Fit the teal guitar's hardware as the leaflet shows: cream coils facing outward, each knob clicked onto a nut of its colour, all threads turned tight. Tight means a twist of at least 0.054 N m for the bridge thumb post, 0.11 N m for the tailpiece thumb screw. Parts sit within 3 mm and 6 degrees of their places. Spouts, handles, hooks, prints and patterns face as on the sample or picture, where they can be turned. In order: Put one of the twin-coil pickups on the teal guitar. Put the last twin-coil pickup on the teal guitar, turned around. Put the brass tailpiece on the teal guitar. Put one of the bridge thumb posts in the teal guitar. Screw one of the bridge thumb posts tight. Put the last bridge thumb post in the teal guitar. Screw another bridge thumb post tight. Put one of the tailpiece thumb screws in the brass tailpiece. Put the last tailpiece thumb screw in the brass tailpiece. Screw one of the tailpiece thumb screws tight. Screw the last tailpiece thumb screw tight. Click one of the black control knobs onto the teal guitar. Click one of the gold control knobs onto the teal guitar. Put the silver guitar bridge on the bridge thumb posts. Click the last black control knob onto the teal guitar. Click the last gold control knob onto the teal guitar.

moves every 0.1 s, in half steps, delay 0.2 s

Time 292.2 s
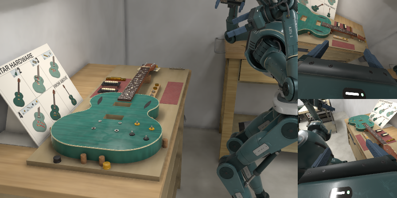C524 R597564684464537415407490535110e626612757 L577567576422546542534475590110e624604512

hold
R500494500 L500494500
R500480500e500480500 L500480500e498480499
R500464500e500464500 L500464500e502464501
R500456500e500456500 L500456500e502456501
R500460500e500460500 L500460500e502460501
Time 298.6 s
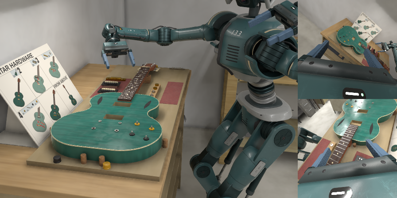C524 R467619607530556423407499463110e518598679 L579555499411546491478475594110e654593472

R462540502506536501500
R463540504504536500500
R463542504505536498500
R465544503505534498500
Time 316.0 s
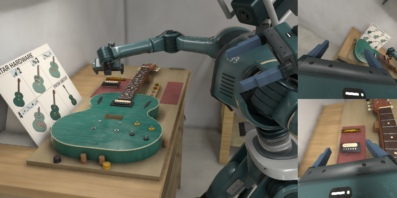C524 R451633629497560580600498506108e523589610 L540555411411546509496475597110e609593370

R504534515502512501500
R500522504500504500500
R499510502
R498504499
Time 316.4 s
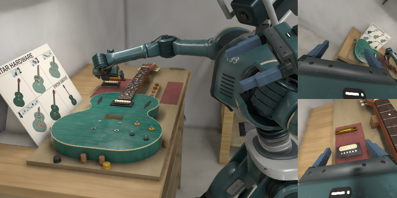C524 R452642635511560579599498488108e518593605 L540555411411546509496475597110e608593370

hold
hold
hold
R500508504502498501500
R499518506
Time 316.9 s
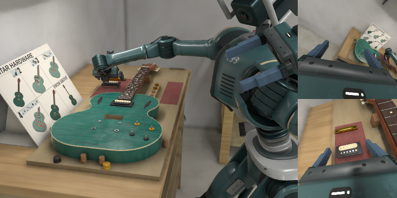C524 R452643636511560579599498488108e518593604 L540555411411546509496475597110e608593370

R498520504500498500500
R498518499
R500512500
R500506500
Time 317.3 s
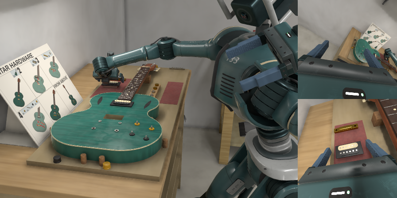C524 R451646636510560580599498489108e518595604 L540555411411546509496475597110e608593370

hold
R500502500500500500460
R500500500500500500460
R500500500500500500460
